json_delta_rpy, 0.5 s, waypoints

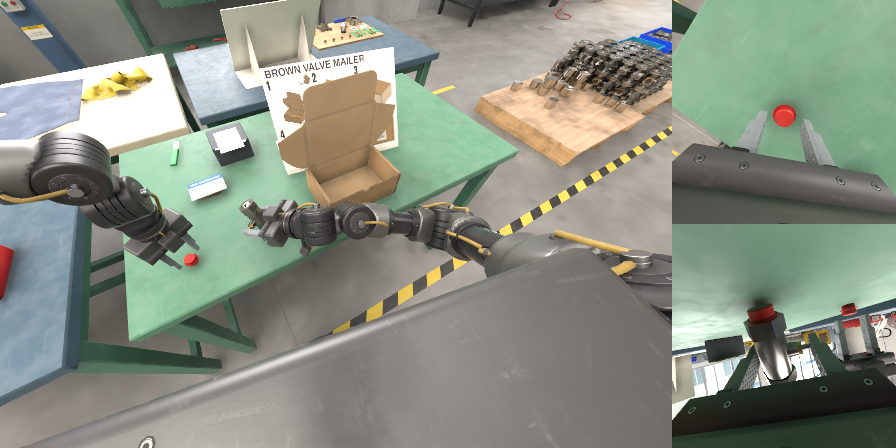R 505 73 58, 58 70 -42, -77 64 -1, 65. L 470 255 41, 0 0 -100, 71 -71 0, 47. Base. Camera 117 -22 558, 52 -17 -83, -31 -95 0

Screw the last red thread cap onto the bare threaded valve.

{"right": {"position": {"x": -0.3, "y": -0.9, "z": -2.5}, "rotation": {"roll": -0.3, "pitch": 0.1, "yaw": 0.0}, "grip": 0.50}, "left": {"position": {"x": -0.1, "y": -0.6, "z": -16.7}, "rotation": {"roll": -0.1, "pitch": -0.2, "yaw": 0.0}}}
